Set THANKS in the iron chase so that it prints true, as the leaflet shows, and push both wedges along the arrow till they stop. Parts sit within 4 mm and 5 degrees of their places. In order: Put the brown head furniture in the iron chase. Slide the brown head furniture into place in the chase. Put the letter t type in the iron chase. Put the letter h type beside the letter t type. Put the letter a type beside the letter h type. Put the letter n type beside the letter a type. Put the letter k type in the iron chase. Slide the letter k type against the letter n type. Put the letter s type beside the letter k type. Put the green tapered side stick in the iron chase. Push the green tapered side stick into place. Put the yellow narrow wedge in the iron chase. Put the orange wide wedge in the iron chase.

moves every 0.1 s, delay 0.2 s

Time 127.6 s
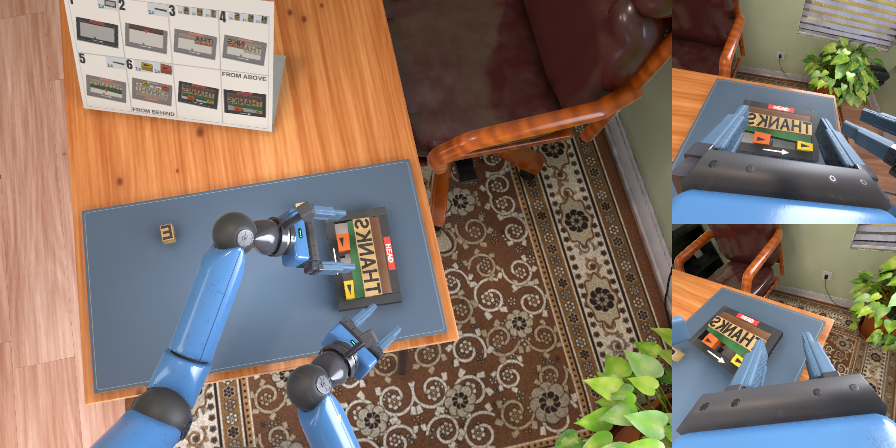C572 R526843315558557558571500430050e525823209 L508831350581558512514500401094e432811269

hold
hold
hold
hold
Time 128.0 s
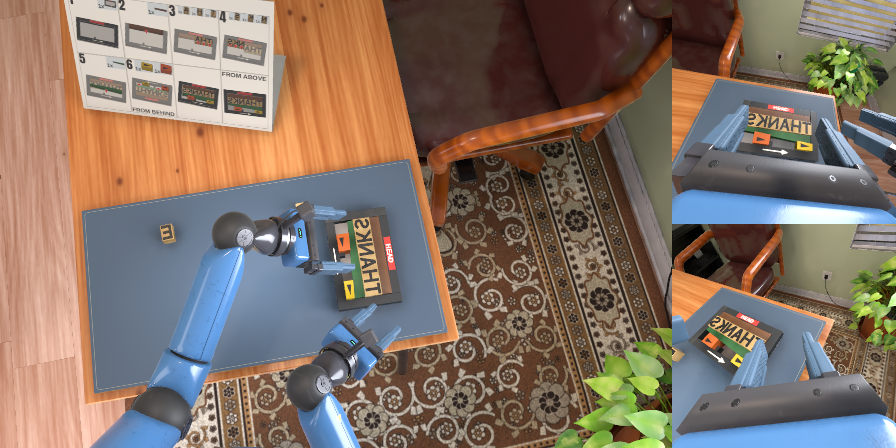C572 R526843315558557558571500430050e525823209 L508831350581557511514500401094e432811269

hold
hold
hold
hold
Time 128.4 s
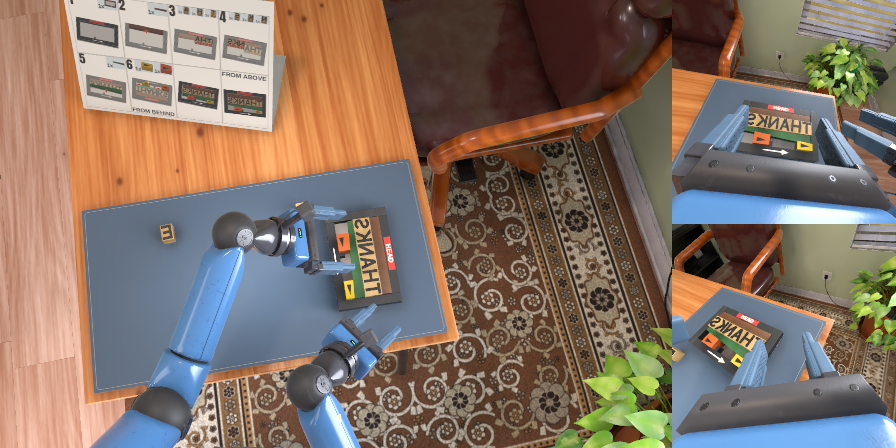C572 R526843315558557558571500430050e525823209 L508831350581557511514500401094e432811269

hold
hold
hold
hold
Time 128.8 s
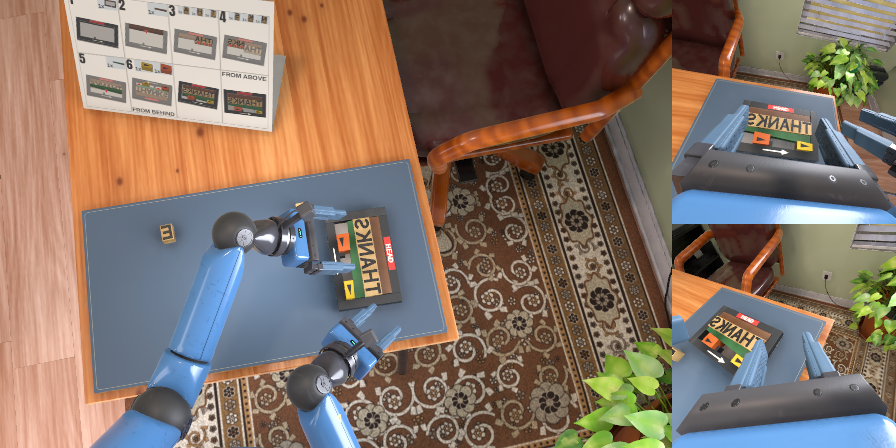C572 R526843315558557558571500430050e525823209 L508831350581557511514500401094e432811269

done
